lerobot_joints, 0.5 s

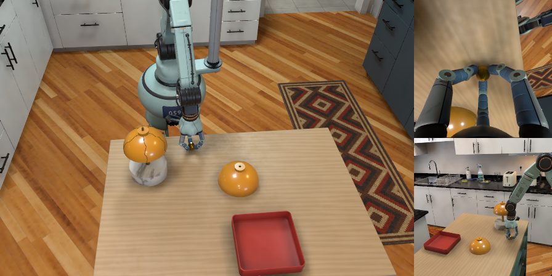R joints 1 19 125 1 28 -120, 376 -4 24, 1 1 -100, -48 88 0, 22, tips 0 -19 147, 16 10 147, -16 9 146. Torso joints 278. Base. Camera 1434 -214 1115, -69 18 -70, 24 97 1
{"j1.pos": 0.7, "j2.pos": 18.8, "j3.pos": 125.0, "j4.pos": 0.8, "j5.pos": 28.0, "j6.pos": -119.9, "grip.pos": 15, "thumb_x.pos": 0.0, "thumb_y.pos": -18.9, "thumb_z.pos": 146.8, "index_x.pos": 16.4, "index_y.pos": 9.5, "index_z.pos": 146.6, "middle_x.pos": -16.3, "middle_y.pos": 9.4, "middle_z.pos": 146.4, "t1.pos": 277.6, "forward.pos": 0.0, "left.pos": 0.0, "turn_left.pos": 0.0}

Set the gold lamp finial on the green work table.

{"j1.pos": 0.7, "j2.pos": 19.3, "j3.pos": 125.2, "j4.pos": 0.9, "j5.pos": 27.2, "j6.pos": -119.9, "grip.pos": 5, "thumb_x.pos": 0.0, "thumb_y.pos": -7.9, "thumb_z.pos": 141.9, "index_x.pos": 2.8, "index_y.pos": 0.3, "index_z.pos": 138.7, "middle_x.pos": -3.9, "middle_y.pos": 1.1, "middle_z.pos": 139.5, "t1.pos": 277.7, "forward.pos": -0.1, "left.pos": 0.0, "turn_left.pos": 0.0}
